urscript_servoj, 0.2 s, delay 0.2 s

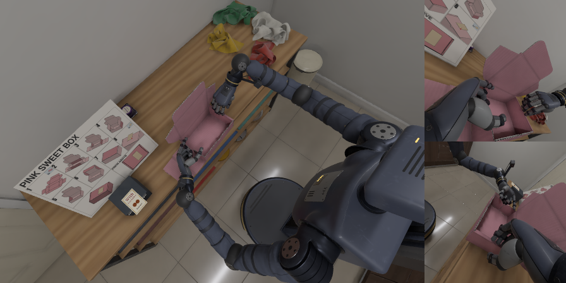R joints 64 19 -38 72 81 -95 -51, 594 -85 945, 1 2 -100, -2 100 2, 26, tips 15 27 124, 21 68 125, 4 67 124, -12 68 122, -27 71 110. L joints 16 25 -4 101 84 -50 39, 578 139 944, 7 -99 -11, -100 -8 6, 40, tips 17 -19 125, 18 -104 124, 6 -43 74, -10 -40 66, -21 -39 59. Torso joints 630. Base. Camera 310 288 1749, 26 -25 -93, -76 -65 -4
servoj([1.1197, 0.3347, -0.6632, 1.2517, 1.4159, -1.6617, -0.8973]) # right
rq_move(187) # right
set_thumb([0.015, 0.027, 0.124]) # right
set_index([0.021, 0.068, 0.125]) # right
set_middle([0.004, 0.067, 0.124]) # right
set_ring([-0.012, 0.068, 0.122]) # right
set_little([-0.027, 0.071, 0.110]) # right
servoj([0.2816, 0.4336, -0.0735, 1.7575, 1.4607, -0.8685, 0.6848]) # left
rq_move(149) # left
set_thumb([0.017, -0.019, 0.125]) # left
set_index([0.018, -0.104, 0.124]) # left
set_middle([0.006, -0.043, 0.074]) # left
set_ring([-0.010, -0.040, 0.066]) # left
set_little([-0.021, -0.039, 0.059]) # left
set_torso([0.630])
set_base([0.000, 0.000, 0.0000])

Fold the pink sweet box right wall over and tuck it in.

servoj([1.1195, 0.3334, -0.6630, 1.2506, 1.4140, -1.6607, -0.8987]) # right
rq_move(176) # right
set_index([0.021, 0.069, 0.126]) # right
set_middle([0.004, 0.073, 0.127]) # right
servoj([0.2801, 0.4278, -0.0772, 1.7488, 1.4623, -0.8646, 0.6740]) # left
rq_move(133) # left
set_thumb([0.015, -0.012, 0.124]) # left
set_index([0.019, -0.104, 0.125]) # left
set_middle([0.005, -0.043, 0.075]) # left
set_ring([-0.009, -0.040, 0.066]) # left
set_base([0.000, 0.000, 0.0003])
